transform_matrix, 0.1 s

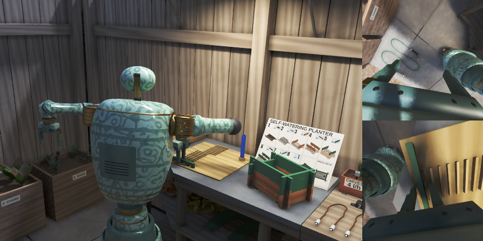R 347 -164 35, 0 -1 -100, 91 -41 1, 32. L 174 574 100, 0 0 -100, 0 -100 0, 110. Base. Camera -1385 -631 813, 92 25 -29, 27 -96 3
right matrix: 0.407 0.913 0.003 0.347 0.913 -0.407 -0.010 -0.164 -0.008 0.007 -1.000 0.035; gripper: 0.032
left matrix: 1.000 0.000 -0.001 0.174 0.000 -1.000 -0.001 0.574 -0.001 0.001 -1.000 0.100; gripper: 0.110
base: 0.000 0.000 0.000

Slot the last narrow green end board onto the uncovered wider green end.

right matrix: 0.407 0.914 0.003 0.346 0.914 -0.407 -0.010 -0.164 -0.007 0.007 -1.000 0.035; gripper: 0.000
left matrix: 1.000 0.000 -0.001 0.175 0.000 -1.000 0.000 0.574 -0.001 0.000 -1.000 0.100
